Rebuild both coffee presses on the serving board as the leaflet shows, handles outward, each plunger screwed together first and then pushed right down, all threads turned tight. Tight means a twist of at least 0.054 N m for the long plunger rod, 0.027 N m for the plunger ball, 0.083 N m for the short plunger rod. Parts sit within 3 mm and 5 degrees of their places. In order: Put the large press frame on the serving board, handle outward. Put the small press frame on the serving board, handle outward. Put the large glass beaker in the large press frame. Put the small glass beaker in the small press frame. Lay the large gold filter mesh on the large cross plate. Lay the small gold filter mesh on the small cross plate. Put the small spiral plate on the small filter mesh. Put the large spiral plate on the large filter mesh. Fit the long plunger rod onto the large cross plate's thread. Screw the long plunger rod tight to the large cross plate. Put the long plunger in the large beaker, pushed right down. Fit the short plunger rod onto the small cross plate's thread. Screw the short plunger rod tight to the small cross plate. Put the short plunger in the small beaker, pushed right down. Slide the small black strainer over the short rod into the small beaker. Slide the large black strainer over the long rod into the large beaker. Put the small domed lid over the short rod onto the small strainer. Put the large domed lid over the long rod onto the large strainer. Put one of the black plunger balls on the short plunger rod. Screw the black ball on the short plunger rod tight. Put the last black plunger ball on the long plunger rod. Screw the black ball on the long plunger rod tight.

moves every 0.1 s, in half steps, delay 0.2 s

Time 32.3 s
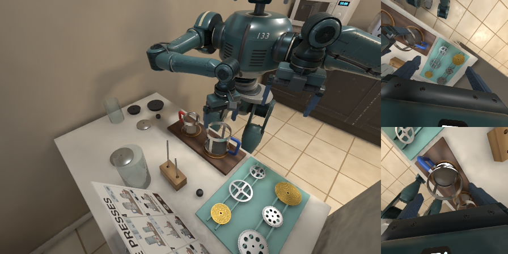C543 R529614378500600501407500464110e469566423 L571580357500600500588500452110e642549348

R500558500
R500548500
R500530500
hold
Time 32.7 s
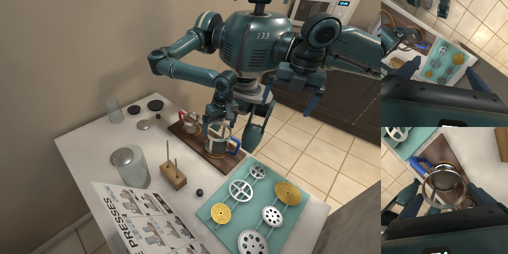C543 R529625378500600501407501465110e469571424 L571580357500600500588500452110e642549348

R500504500
hold
R500500500500500500487
hold
hold
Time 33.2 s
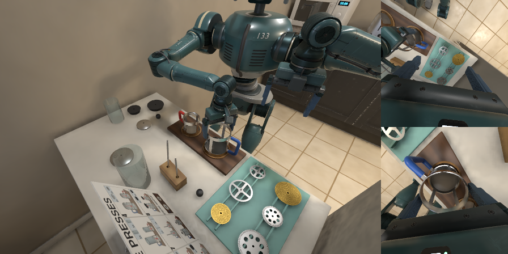C543 R529627378500600501407501464110e469573424 L571580357500600500588500452110e642549348

hold
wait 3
R500500500500504500500
R499500498500508500500
R499500498500512500500
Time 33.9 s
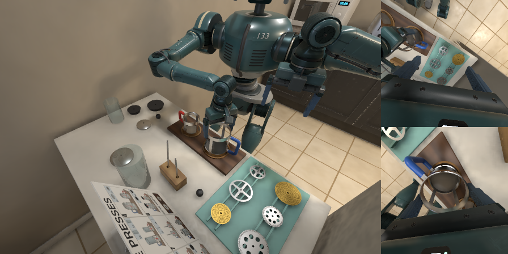C543 R529627378500600501406501465104e469573424 L571580357500600500588500452110e642549348

R499500498500514500500
R501500497500514500500
R500500500500510500500
R500500500500506500500
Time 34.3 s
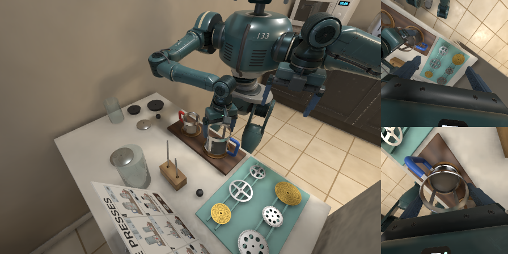C543 R529627378501600500404501473104e469573424 L571580357500600500588500452110e642549348

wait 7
R501500502
hold
hold
R501500502502500499510
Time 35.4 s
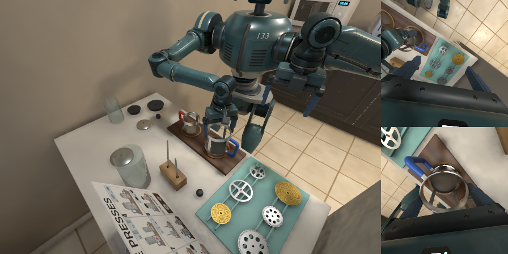C543 R529627378500600500403500477104e469574424 L571580357500600500588500452110e642549348

hold
hold
hold
R499498498
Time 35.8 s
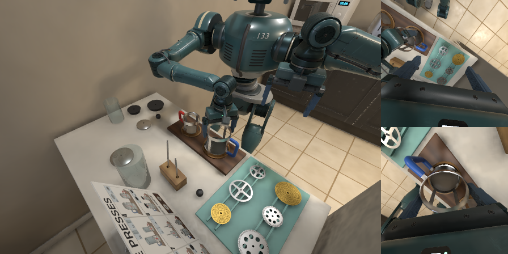C543 R529627378500600501403501477110e469574424 L571580357500600500588500452110e642549348

R499490498
R500478500
R501456502
R497438499497500499500
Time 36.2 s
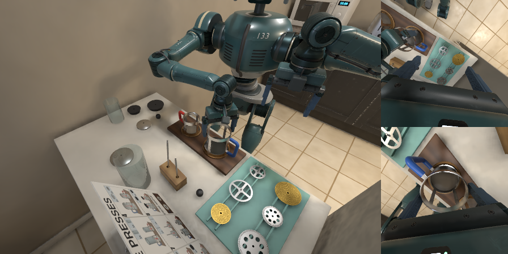C543 R529626378501600501403501477110e469573424 L571580357500600500588500452110e642549348

R481430490
R459432479495500498500
R428446463492500498500
R406460450489500497500
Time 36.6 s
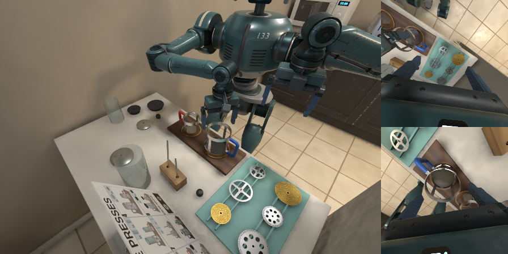C543 R526613377501600499403501477110e468567424 L571580357500600500588500452110e642549348

R393470444487500498500
R392476442487500498500
R393480444486500496500
R392480442485500497500
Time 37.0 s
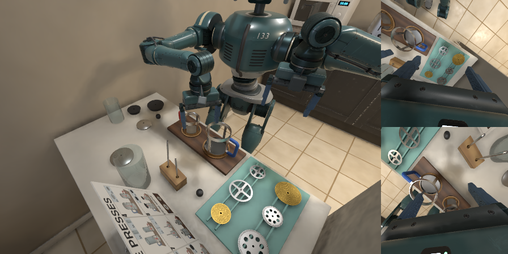C543 R506605366503600491403501477110e461563430 L571580357500600500588500452110e642549348

R390482443485500497500
R390484443485500497500
R390486443486500499500
R395488443486500499500
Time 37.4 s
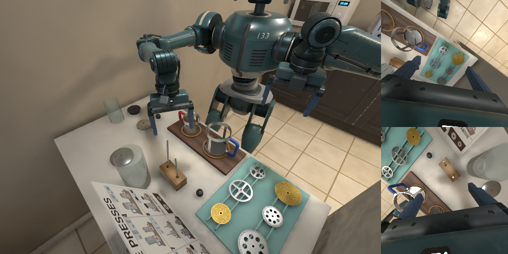C543 R483601354507598481403502476110e457561434 L571580357500600500588500452110e642549348

R397494444487500498500
R401500446487500498500
R419514455490500498500
R439530467493500499500
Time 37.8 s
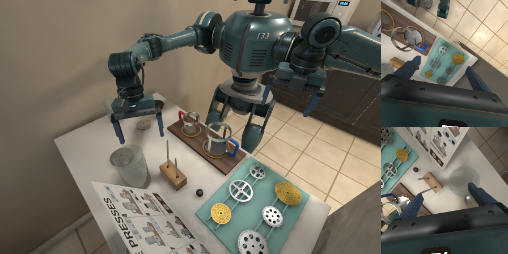C543 R460598342509596472403502476110e459560432 L571580357500600500588500452110e642549348

R466532479496500500500
R488524490
R500512496498500501500
hold
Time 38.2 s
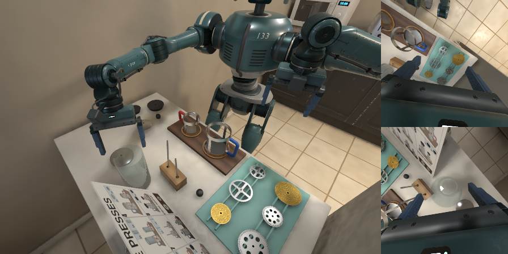C543 R449603336510594467403502476110e466560425 L571580357500600500588500452110e642549348

hold
hold
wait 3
R503518501
R505536502498500501500
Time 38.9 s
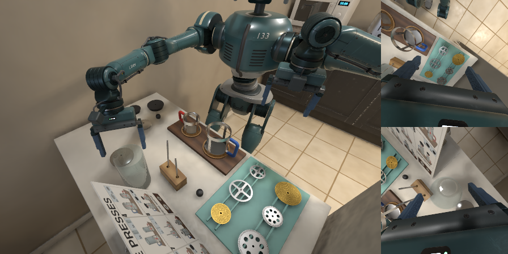C543 R449604335509594467403501476110e466561425 L571580357500600500588500452110e642549348

R503556501
R500562500
R502550499501500502500
R502530499
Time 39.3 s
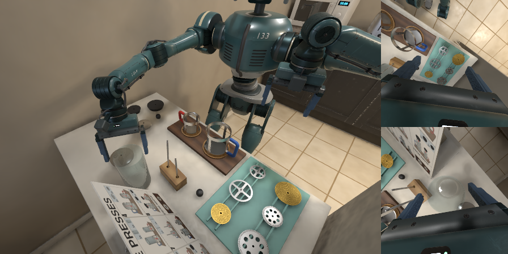C543 R450613336509594466403501476110e465565427 L571580357500600500588500452110e642549348

R500512500
hold
R500500500
R502500499500500500481
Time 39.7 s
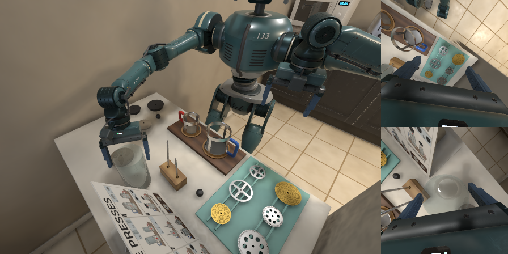C543 R450618335508594466403500476110e465568426 L571580357500600500588500452110e642549348

hold
R500500500
hold
hold
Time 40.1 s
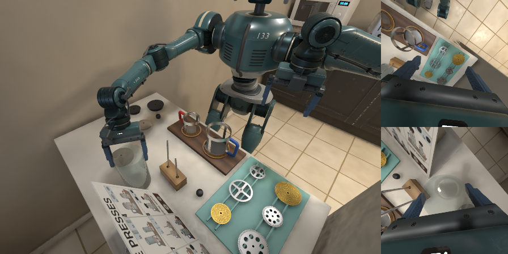C543 R450618335508594466403500476097e465568426 L571580357500600500588500452110e642549348

hold
R500480500
R500454500
R502412499499498498500
R504384503
R506368503498496501500
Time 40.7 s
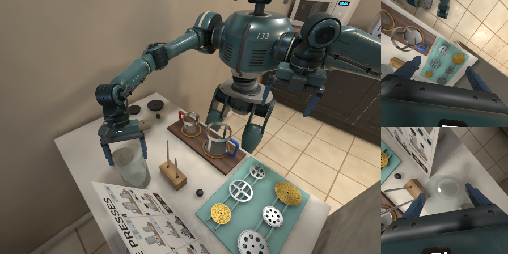C543 R450615335508594467403500476097e465566426 L571580357500600500588500452110e642549348

R513368507498494501500
R528372515
R544380527500496500500
R566396540500494500500
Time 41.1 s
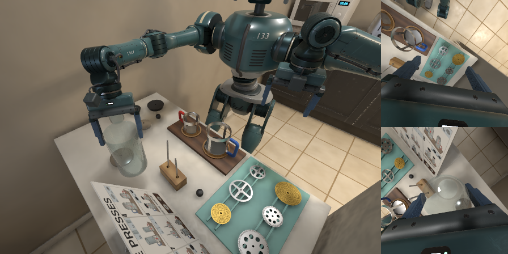C543 R451589336510594466404500473097e466553426 L571580357500600500588500452110e642549348

R585418550500494500500
R599442558500494500500
R609458564499494498500
R614472566501494497500
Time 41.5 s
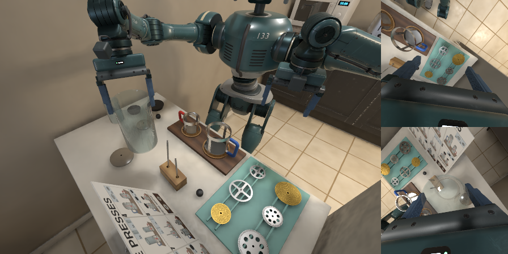C543 R464567344510594467405500470097e462545432 L571580357500600500588500452110e642549348

R615482568501494497500
R617492567500494500500
R617500567500494500500
R618506569502494499500
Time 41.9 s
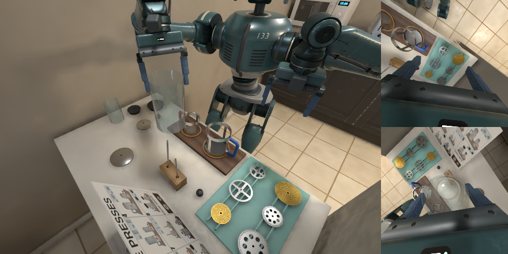C543 R488561358512594468406501466097e456544438 L571580357500600500588500452110e642549348

R616516565501494497500
R610534562
R598554557502496499500
R567576537502496499500
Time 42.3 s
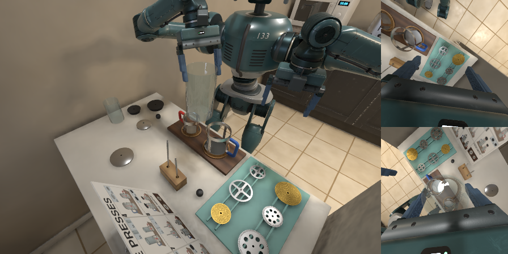C543 R512562372513594468407500462097e457543438 L571580357500600500588500452110e642549348

R536586517501496497500
R513564507
R502532504
R501508502
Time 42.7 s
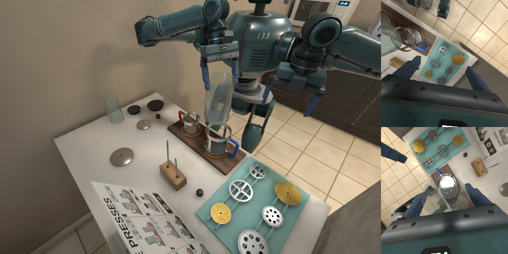C543 R527577381514594469408501460097e458549435 L572580357500600500588500452110e642549348

hold
hold
hold
hold
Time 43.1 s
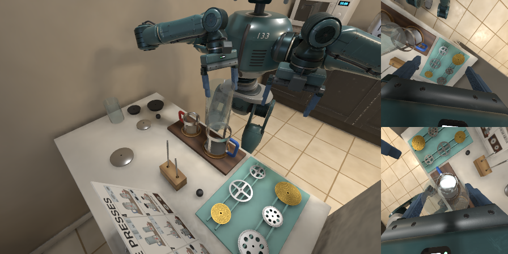C543 R527581381515594469409501460097e457551435 L571580357500600500588500452110e642549348

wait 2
R503500489
R508504477501500502500
R511514474
R511524474
R508526485
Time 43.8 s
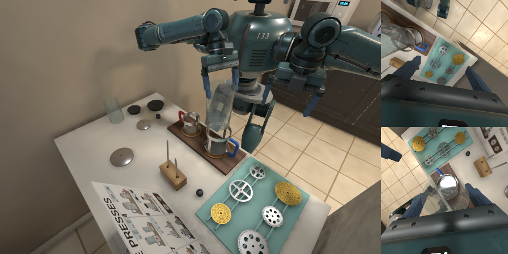C543 R528582379515594469409501460097e458551434 L571580357500600500588500452110e642549348

R502526495
R500538500
R498554501
R500564500
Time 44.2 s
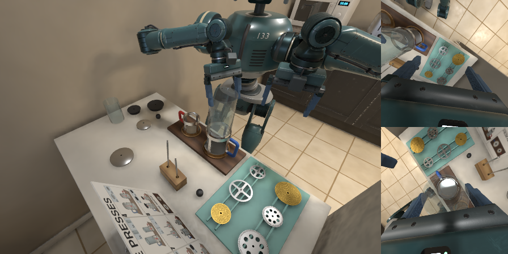C543 R530587375515594469409501460097e460554431 L571580357500600500588500452110e642549348

R500568500
R501568502
R501562502
R498544501
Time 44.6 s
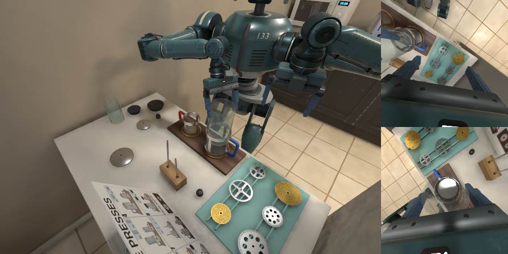C543 R530600375515594469409501459097e459561432 L571580357500600500588500452110e642549348

R498522501
hold
R501500502
hold
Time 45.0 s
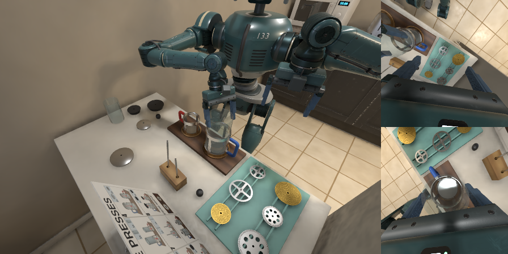C543 R530610375515594469409501459097e459567433 L571580357500600500588500452110e642549348

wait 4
R500500500
R502502499
R502510499
R500516500
